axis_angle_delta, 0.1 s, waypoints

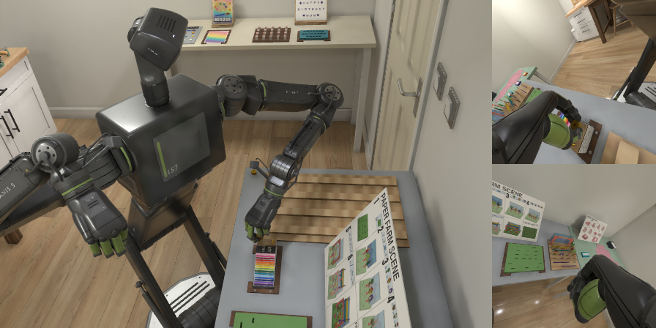R 302 -308 420, 0 0 -100, 100 0 0, 0, tips 21 44 80, 18 46 124, 6 44 74, -10 40 66, -22 38 60. L 248 106 81, 1 0 -100, -2 100 0, 12, tips 15 -32 124, 23 -57 125, 6 -61 125, -11 -43 56, -22 -42 51. Base. Camera 914 -488 1069, -59 51 -63, 69 72 -7

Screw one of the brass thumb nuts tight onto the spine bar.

right position: -0.1 0.0 0.0; rotation: -0.43 -0.89 -0.15 0.1; thumb: 0.0 0.0 0.0; index: -0.1 0.2 0.0; middle: 0.0 0.0 0.0; ring: 0.0 0.0 0.0; little: 0.0 0.0 0.0
left position: 0.0 0.0 -0.7; rotation: 0.04 0.18 0.98 0.6; gripper: 0.0; thumb: -0.1 -1.3 -0.4; index: -0.1 0.4 -0.1; middle: 0.0 0.7 -0.3; ring: 0.0 0.0 0.0; little: 0.1 0.1 0.0
base: 0.1 0.0 0.0
